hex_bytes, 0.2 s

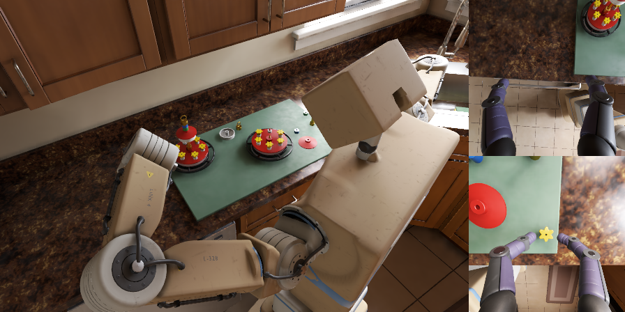R 402 866 997, -8 99 15, 88 -1 48, 35, tips 0 -26 146, 0 25 147. L -264 622 496, -28 88 38, 81 0 58, 126, tips 0 75 146, 0 -74 147. Base. Camera 917, -3 70 71, 100 4 0

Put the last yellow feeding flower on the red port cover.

7DB7F288E8027FC7E4BA0800800800800800800800800800800800800000800800800800800800800800800
